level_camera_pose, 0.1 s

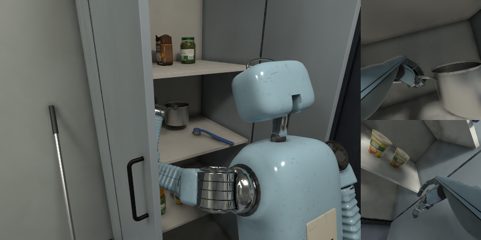R 301 783 842, 5 99 9, -7 -9 99, 24, tips 17 52 128, 25 119 127, 5 67 95, -11 120 123, -27 130 106. L -125 358 1149, 20 79 58, 41 47 -78, 0, tips 17 -85 123, 24 -96 126, 6 -93 126, -11 -94 122, -27 -113 107. Camera 1373, -1 34 94, 100 2 0
R575696461505599509493491599024t500500500i500500500m500500500r500500500l500500500 L469590537520579558541547422000t500500500i500500500m500500500r500500500l500500500

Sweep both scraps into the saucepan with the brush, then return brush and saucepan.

R575696461505599509493491599025t500499499i501500500 L464591541528578556531548418000t501493497i499505498m500501500r500499500
